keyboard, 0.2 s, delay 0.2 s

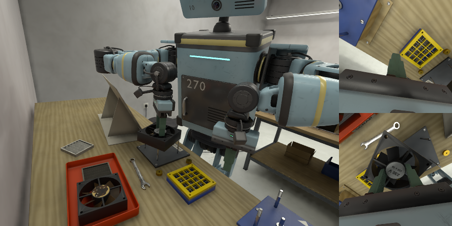R -13 277 582, 0 100 1, -24 -1 97, 49. L 194 301 416, 0 100 0, -86 0 51, 0. Base. Camera 432, 3 34 94, 100 -8 0

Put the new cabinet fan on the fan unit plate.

R> x10 B -10 20 -6.4
